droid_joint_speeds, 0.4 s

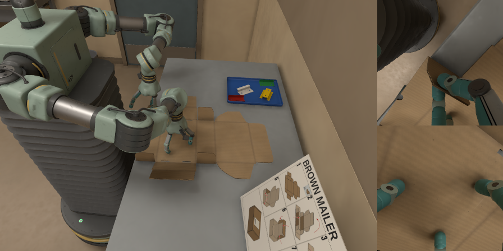R joints 82 16 -108 95 -124 84 53, 462 -34 17, -1 0 -100, -100 -7 1, 100, tips 0 -59 147, 50 29 147, -50 29 147. L joints 77 34 -95 132 -136 105 134, 324 117 75, -7 -1 -100, 35 94 -4, 52, tips 0 5 145, 76 -43 144, -8 -7 147. Torso joints 384. Base. Camera 582 -693 802, -7 70 -72, 99 10 0

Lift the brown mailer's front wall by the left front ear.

[0.00, 0.00, 0.00, 0.00, 0.00, 0.00, 0.00, 0.29, 0.000, 0.002, -0.003, 0.000, 0.000, 0.000, 0.000, 0.000, 0.000, 0.13, -0.01, 0.00, -0.22, 0.18, -0.06, -0.19, 0.74, 0.000, 0.000, 0.000, 0.000, 0.000, 0.000, 0.000, 0.000, 0.000, -0.001, 0.000, 0.000, 0.000]
